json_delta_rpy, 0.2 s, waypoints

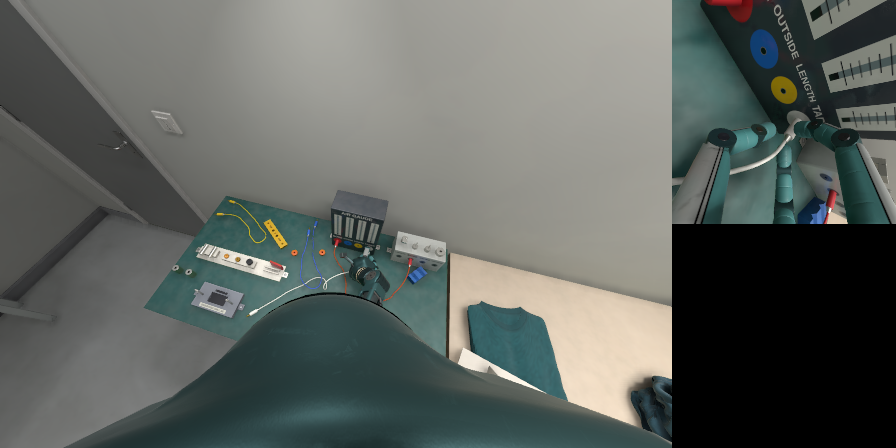R 499 -165 853, 75 -33 -58, -2 -88 48, 24, tips 0 -20 152, 19 11 152, -16 9 151. Base. Camera 101 -5 1712, 55 -4 -83, -7 -100 0

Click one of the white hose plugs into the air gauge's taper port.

{"arm": {"position": {"x": -16.0, "y": 6.0, "z": 31.2}, "rotation": {"roll": 0.1, "pitch": 0.5, "yaw": -0.2}, "grip": 0.21, "thumb": {"thumb_x": 0.0, "thumb_y": -4.0, "thumb_z": 0.0}, "index": {"index_x": 1.3, "index_y": 1.0, "index_z": 1.3}, "middle": {"middle_x": -4.8, "middle_y": 3.3, "middle_z": 1.7}}, "base": {"forward": -0.7, "left": 0.0, "turn_left": 0.0}}
